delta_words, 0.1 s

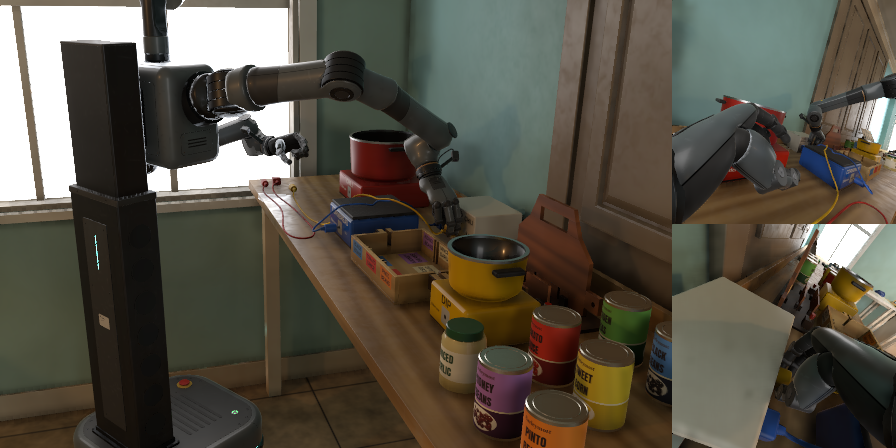R 292 531 1621, 17 98 3, 20 -1 -98, 18, tips 12 30 123, 25 64 124, 6 66 125, -14 43 56. L -112 432 1998, 33 36 -87, -86 49 -12, 24, tips 17 -19 123, 26 -74 125, 6 -44 75, -13 -40 66. Base. Camera 574, 0 31 95, 100 -1 0

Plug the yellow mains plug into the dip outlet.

R right 9 down 4 away 6 cw 4 tipright 2 close 15t512546474i498474489m500476489r500500500 L right 4 down 2 away 1 tipaway 0 open 1t500501500i500501500m500500500r500500500 B500500500
